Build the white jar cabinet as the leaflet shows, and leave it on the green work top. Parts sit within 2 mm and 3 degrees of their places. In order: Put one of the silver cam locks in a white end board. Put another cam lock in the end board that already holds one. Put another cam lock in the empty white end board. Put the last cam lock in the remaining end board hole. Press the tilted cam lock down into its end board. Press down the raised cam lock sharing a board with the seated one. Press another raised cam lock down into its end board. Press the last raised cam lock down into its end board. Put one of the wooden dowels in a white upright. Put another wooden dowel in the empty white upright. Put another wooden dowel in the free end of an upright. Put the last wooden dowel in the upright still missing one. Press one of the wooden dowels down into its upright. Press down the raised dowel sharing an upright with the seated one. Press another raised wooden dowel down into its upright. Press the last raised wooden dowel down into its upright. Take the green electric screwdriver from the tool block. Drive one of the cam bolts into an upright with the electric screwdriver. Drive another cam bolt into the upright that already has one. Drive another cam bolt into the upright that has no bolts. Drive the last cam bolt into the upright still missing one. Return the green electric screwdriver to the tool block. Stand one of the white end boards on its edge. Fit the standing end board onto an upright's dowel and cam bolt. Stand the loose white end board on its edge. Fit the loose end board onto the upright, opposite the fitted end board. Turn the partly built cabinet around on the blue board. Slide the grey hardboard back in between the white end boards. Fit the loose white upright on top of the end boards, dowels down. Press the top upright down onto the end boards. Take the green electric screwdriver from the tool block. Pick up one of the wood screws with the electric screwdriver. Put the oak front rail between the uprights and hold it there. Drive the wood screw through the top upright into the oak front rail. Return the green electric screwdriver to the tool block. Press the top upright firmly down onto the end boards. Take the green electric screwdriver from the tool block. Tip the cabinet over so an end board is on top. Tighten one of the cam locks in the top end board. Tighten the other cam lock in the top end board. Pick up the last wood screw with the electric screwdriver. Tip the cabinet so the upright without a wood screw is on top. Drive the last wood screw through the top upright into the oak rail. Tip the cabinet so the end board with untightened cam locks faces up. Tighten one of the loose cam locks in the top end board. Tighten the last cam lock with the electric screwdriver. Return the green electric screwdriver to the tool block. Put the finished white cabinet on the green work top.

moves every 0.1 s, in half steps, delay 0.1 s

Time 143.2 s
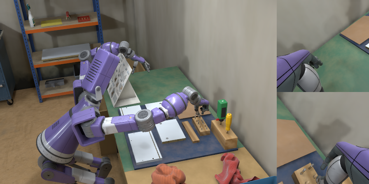C529 R579765646504600504578495563007t515531624i516563625m506544574r490540566e497735594 L490745765500600500402500480096t515512623i521394624m504394625r487393622e395716772

R504530501500500500500
hold
hold
hold
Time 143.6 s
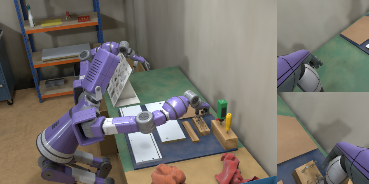C529 R580769647504600504578495563011t515528624i515565625m506544574r490540566e497738594 L490744765500600500402500480096t515512623i521394624m504394625r487393622e395716772

R502510501
R503518503
R503520503
R502516501
hold
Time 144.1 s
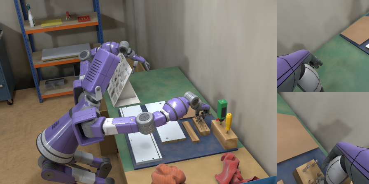C529 R581772647504600504578495563011t515528624i515565625m506544574r490540566e497740595 L490744765500600500402500480096t515512623i521394624m504394625r487393622e395716772

hold
Rt500502500i500498500
Rt500504500i500496500
hold
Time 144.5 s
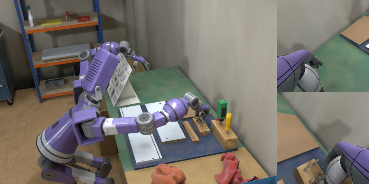C529 R581773647504600504578495563011t515529624i515565625m506544574r490540566e497740594 L490744765500600500402500480096t515512623i521394624m504394625r487393622e395716772

Rt500504500i500496500
Rt500504500i500496500
Ri500496500
Rt500504500i500495500
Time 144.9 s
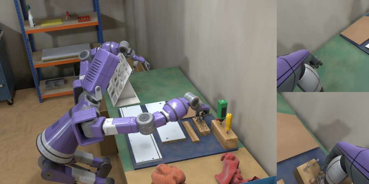C529 R581773647504600504578495563005t515532624i515560625m506544574r490540566e497740594 L490744765500600500402500480096t515512623i521394624m504394625r487393622e395716772

Rt500504500i500495500
Rt500504500i500495500
Rt501505500i501495500
R502504501t500502499i500497499
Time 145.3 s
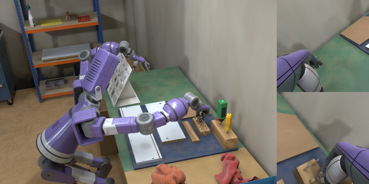C529 R581773647504600504578495563000t515535624i516556626m506544574r490540566e497740594 L490744765500600500402500480096t515512623i521394624m504394625r487393622e395716772

Rt501506498i501493497m500500499r500500499
Rt501509497i501491496m500500497r500500497
hold
Rt501510497m500500497r500500497
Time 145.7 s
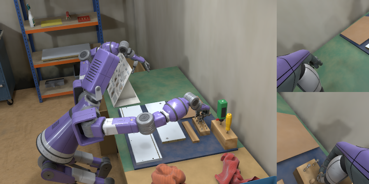C529 R581773647504600504578495563000t515535624i516554625m506544573r490540565e498740595 L490744765500600500402500480096t515512623i521394624m504394625r487393622e395716772

Rm500500497r500500497
Rm500500497
Rm500500497r500500497
hold
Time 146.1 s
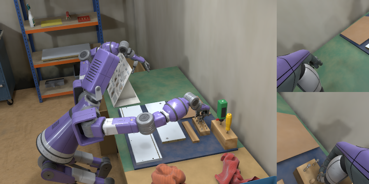C529 R581773647504600504578495563000t515536624i516554625m506544569r490541561e497740595 L490744765500600500402500480096t515512623i521394624m504394625r487393622e395716772

Rm500500497r500501497
hold
R500494500
R500484500m500500497r500501498
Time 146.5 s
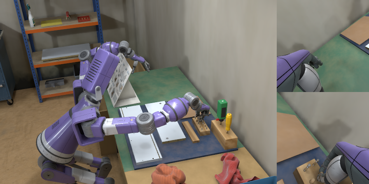C529 R581773647504600504578495563000t514536624i516554625m506544566r490541558e498740595 L490744765500600500402500480096t515512623i521394624m504394625r487393622e395716772

R500472500
R500466500
R500454500
R500438500
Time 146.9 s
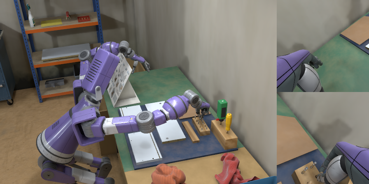C529 R581768647504600504578495563000t514536624i516554625m507544563r490542556e497738596 L490744765500600500402500480096t515512623i521394624m504394625r487393622e395716772

R487422500498496499500
R470416499498490499500e490450500
R443434497500478500500e486470457
R414466494500468500500e484494419
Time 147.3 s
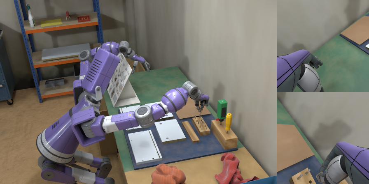C529 R578753647504600503576494565000t514536624i516554625m507544563r490542556e496730598 L490744765500600500402500480096t515512623i521394624m504394625r487393622e395716772

R395490491500464500500
R390506492500462503500
R387498495502460501500
R386502494500458503500
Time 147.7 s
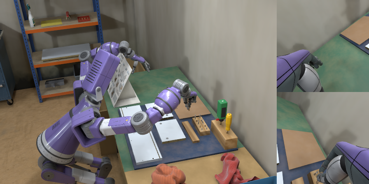C529 R558749646504600504558494582000t514536624i516554625m507544563r490542556e492731581 L490744764500600500402500480096t515512623i521394624m504394625r487393622e395717772

R387502495500458503500e475514443
R389502496500460503500e474508450
R387502495500460503500e474512453
R390504495500460503500t502509497m500501499r500501500e478516461
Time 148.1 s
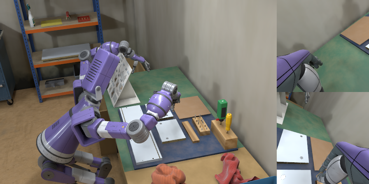C529 R535748645503600505532494595000t514536624i516554625m507544563r490542556e486734568 L490744765500600500402500480096t515512623i521394624m504394625r487393622e395716772

R387502495500458503500e478510467
R387500495499460502500
R390500495499460502500
R389500496500460503500
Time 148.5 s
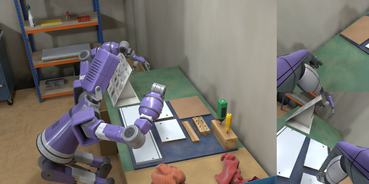C529 R512749644501600505504495600000t515536624i516554625m507545563r490543556e482736560 L490744765500600500402500480096t515512623i521394624m504394625r487393622e395716772

R389504496500460503500
R390508495500460503500e484502482
R403536495500466503500
R423568496502474501500
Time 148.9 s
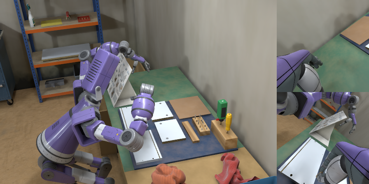C529 R489749643499600505476495597000t515536624i516554625m507545563r490543556e479737556 L490744765500600500402500480096t515512623i521394624m504394625r487393622e395716772

R447588498502482501500
R472586500
R487568500499496502500
R494548501
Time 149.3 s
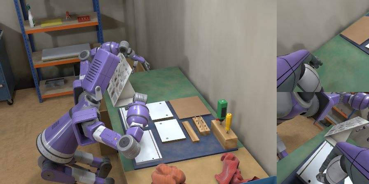C529 R477765643499600505463495593000t515536624i516554625m507545563r490543556e475744552 L490744765500600500402500480096t515512623i521394624m504394625r487393622e395716772

R499526502
hold
hold
hold
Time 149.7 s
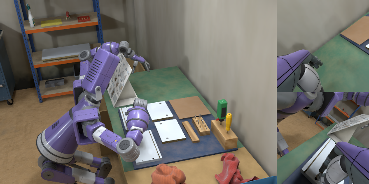C529 R476772643498600504462495592000t515536624i516554625m507545563r490543556e475747551 L490744765500600500402500480096t515512623i521394624m504394625r487393622e395716772

R503500497
R504500495
hold
R501500498
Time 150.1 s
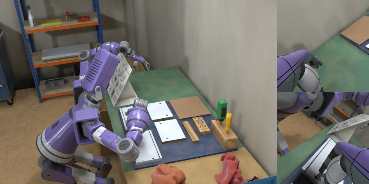C529 R476772642498600505462495592000t515536624i516554625m507545563r490543556e474747550 L490744765500600500402500480096t515512623i521394624m504394625r487393622e395716772

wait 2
R500502500
R499504502
R497506500
R500506500
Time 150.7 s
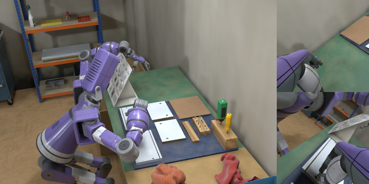C529 R476772642498600505462495592000t515536624i516554625m507545563r490543556e474747550 L490744765500600500402500480096t515512623i521394624m504394625r487393622e395716772

R500508500
R500508500
hold
hold
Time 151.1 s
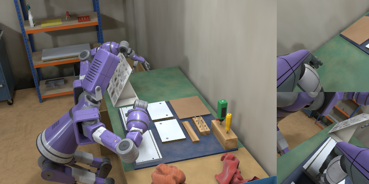C529 R476774642498600505462495592000t515536624i516554625m507545563r490543556e474748550 L490744765500600500402500480096t515512623i521394624m504394625r487393622e395716772

hold
Rt502508498i501493498m500500501
Rt501505499i501495499
Rt500501500i500499500m500499500
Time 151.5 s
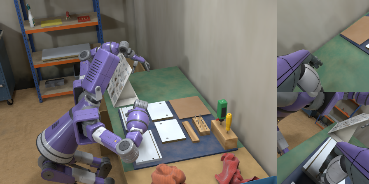C529 R476774642498600505462495592000t515536624i516554625m507545563r490543556e474748550 L490744765500600500402500480096t515512623i521394624m504394625r487393622e395716772

Rt500499500i500500499m500500499
Rt500499500i500501500
Rt500498500i500502500
Rt500498500i499503500
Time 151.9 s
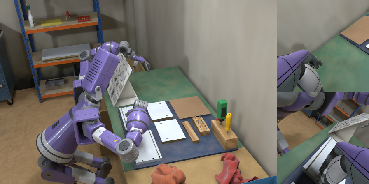C529 R476774642498600504462495592001t515535624i516556626m507545562r490543556e474748550 L490744765500600500402500480096t515512623i521394624m504394625r487393622e395716772

Rt500495500i499507500m500500502r500499502
Rm500497504r500498506
Rt500498500m500500506r500497507
Rm500498505r500498506
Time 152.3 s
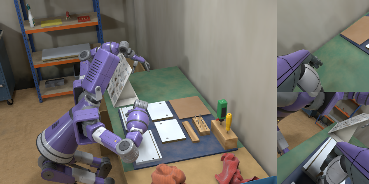C529 R476774642498600504462495592007t515530624i515562626m507543565r490542560e474748550 L490744765500600500402500480096t515512623i521394624m504394625r487393622e395716772

R500494500m500500506r500499504
R500476500m500500505r500500503e502486501
R504458501500502500500t501498500i500502499m499501505e505476507
R516442500500508500500m499500502
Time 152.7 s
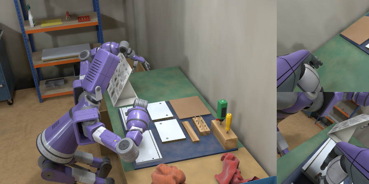C529 R476771642498600505462495592008t515531624i515563626m507543572r490540565e474747550 L490744765500600500402500480096t515512623i521394624m504394625r487393622e395716772

R534442502500516500500t500498500i500502500m500500502
R558464502500526500500
R580488504500534500500
R587500502500538500500
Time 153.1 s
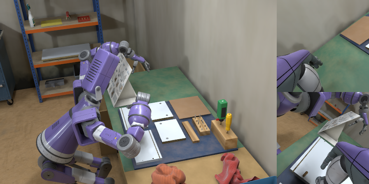C529 R486761642499600505476495597011t515528624i515566626m507543574r490540566e476743552 L490744765500600500402500480096t515512623i521394624m504394625r487393622e395716772

R588500503500538500500e505494504
R588500503501538498500
R588500503501540498500
R590502504500540497500
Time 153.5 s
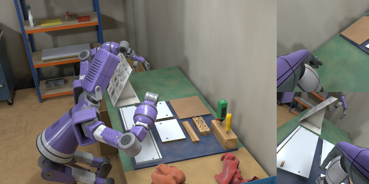C529 R504761643499600505503495600011t515528624i515566626m507543574r490540566e477742554 L490744765500600500402500480096t515512623i521394624m504394625r487393622e395716772

R590500504498540499500
R587500505500538500500
R588500503501540498500e516490521
R588500503500540497500e516486524
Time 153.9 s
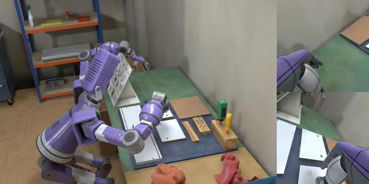C529 R523762644500600505531495595011t515528624i515566626m507543574r490540566e481741558 L490744765500600500402500480096t515512623i521394624m504394625r487393622e395716772

R587500505500540497500e520486529
R590500504500540497500e522488533
R588500503500538497500e523488538
R590500504498540499500e524488543
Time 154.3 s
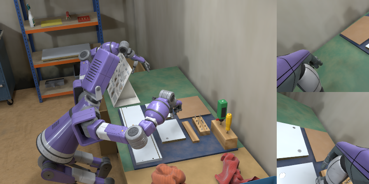C529 R541761644502600504557495582011t515528624i515566626m507543574r490540566e485739564 L490744765500600500402500480096t515512623i521394624m504394625r487393622e395716772

R589500506500540500500e526488550
R587500505500538497500e523488548
R586504503500538497500e522488552
R580514504500536497500
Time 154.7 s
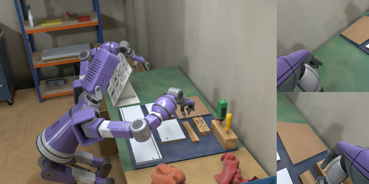C529 R560762645503600503577495563011t515528624i515566626m507543574r490540566e490736575 L490745765500600500402500480096t515512623i521394624m504394625r487393622e395716772

R570520506500530497500
R547538503498520499500
R524542502500510500500
R510528500
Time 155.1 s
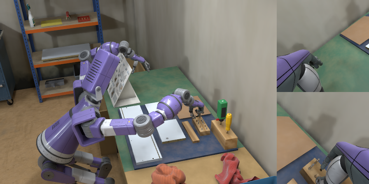C529 R573767646504600502588496547011t515528624i515566626m507543574r490540566e494736585 L490744765500600500402500480096t515512623i521394624m504394625r487393622e395716772

hold
hold
R499510502
R500518500
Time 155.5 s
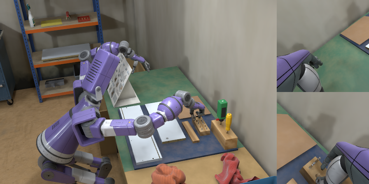C529 R573769646504600503588495547011t515528624i515566626m507543574r490540566e495738585 L490744765500600500402500480096t515512623i521394624m504394625r487393622e395716772

R500522500
R502516501
hold
R500502500
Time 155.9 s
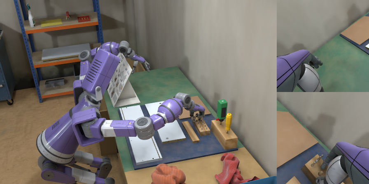C529 R573773646504600502588495547011t515528624i515566626m507543574r490540566e495740584 L490744765500600500402500480096t515512623i521394624m504394625r487393622e395716772

hold
Rt500505500i500494500
hold
Rt500505500i500493500
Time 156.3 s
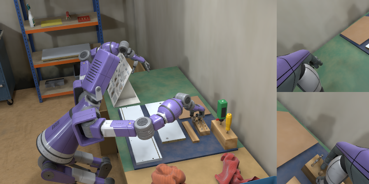C529 R573773646504600503588495547008t515530624i515564626m507543574r490540566e495740584 L490744765500600500402500480096t515512623i521394624m504394625r487393622e395716772

R500502500t500499500i501493500
Rt500499500i501493500
Ri501492499
Rt500504499i501495498
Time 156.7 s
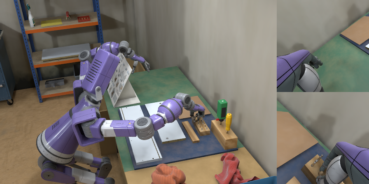C529 R573773646504600503588495547005t515530625i516557627m507543574r490540566e495740584 L490744765500600500402500480096t515512623i521394624m504394625r487393622e395716772

Rt500509498i501492497m500500498r500500499
Rt501512497i502491496m500500497r500500497
hold
Rm500500497r500500497
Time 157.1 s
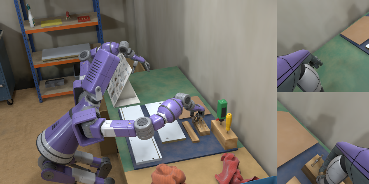C529 R573773646504600502588495547002t515531625i517554625m507544572r490540564e495740584 L490744765500600500402500480096t515512623i521394624m504394625r487393622e395716772

Rm500500497r500500497
Rm500500497
Rm500500497r500500497
hold
Rm500500497r500501497
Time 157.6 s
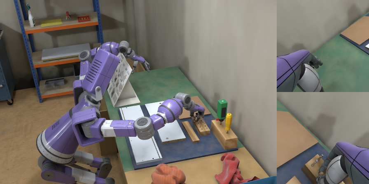C529 R573773646504600502588495547002t515531625i517554625m507544569r490540560e495740584 L490744765500600500402500480096t515512623i521394624m504394625r487393622e395716772

hold
R500498500m500500497r500501498
R500488500
R500476500t501510498i501492498m500501498r500501499
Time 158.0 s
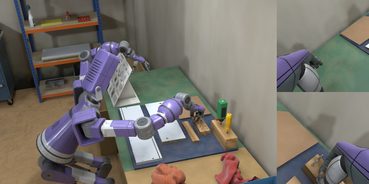C529 R573773646504600502588496547002t515532625i517554625m507544565r490541557e495740584 L490744765500600500402500480096t515512623i521394624m504394625r487393622e395716772

R500468500t500506499i500495499r500502499
R500462500t500501500i500499500m500501500r500501501
R496452499500498500500t500503499i500497499m500500501e495474503
R480446496500494500500t500501501i500501501m500499511r500497510e492470491
